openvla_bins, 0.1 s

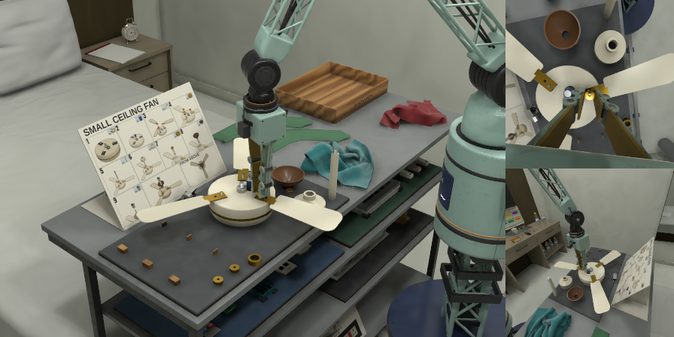R 21 48 1812, 1 86 52, 52 44 -73, 23. Base. Camera 1885, 0 -86 -51

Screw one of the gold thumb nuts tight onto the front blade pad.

128 128 128 128 130 129 55 128 128 128
